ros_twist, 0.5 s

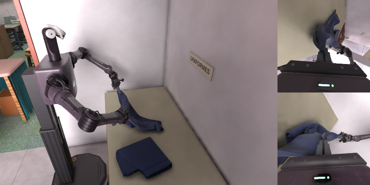R 458 -26 154, 4 88 -47, -61 39 69, 4. L 463 285 160, 20 -85 -49, 27 -44 86, 3. Base. Camera 385 -1174 1033, 15 84 -52, 98 -19 -1

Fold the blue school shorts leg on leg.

right_twist: {linear: {x: 0.027, y: 0.003, z: 0.109}, angular: {x: 0.12, y: 0.60, z: -0.39}}
right_gripper: {position: 0.005}
left_twist: {linear: {x: 0.026, y: 0.002, z: 0.101}, angular: {x: -0.13, y: 0.16, z: 0.12}}
left_gripper: {position: 0.000}
cmd_vel: {linear: {x: 0.000, y: 0.000}, angular: {z: 0.000}}
